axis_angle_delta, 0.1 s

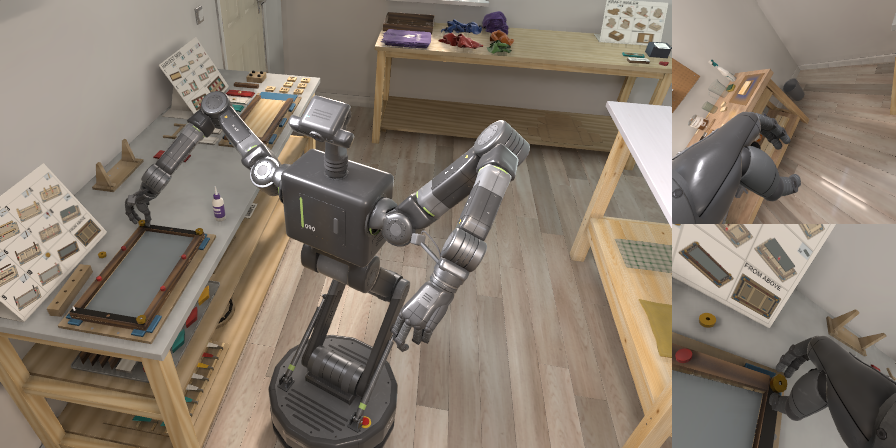R 200 -661 61, 0 0 -100, 12 -99 0, 30, tips 14 24 125, 24 69 125, 6 69 126, -10 42 57, -22 41 51. L 330 393 271, 0 0 -100, -95 30 0, 46, tips 15 -16 124, 24 -77 125, 6 -77 125, -10 -40 66, -22 -39 60. Base. Camera 1015 607 1119, -68 -40 -62, -52 85 1

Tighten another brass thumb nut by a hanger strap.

right position: 0.0 0.1 0.0; rotation: -0.01 -0.02 1.00 25.0; gripper: 3.2; thumb: 0.0 -0.1 0.0; index: 0.0 0.0 0.0; middle: 0.0 0.0 0.0; ring: 0.0 -0.2 0.5; little: 0.1 -0.1 0.5
left position: 0.0 0.0 0.0; gripper: 4.6; thumb: 0.0 0.0 0.0; index: 0.0 0.1 0.0; middle: 0.0 0.0 0.0; ring: 0.0 0.0 0.0; little: 0.0 0.0 -0.1
base: 0.0 0.0 0.0
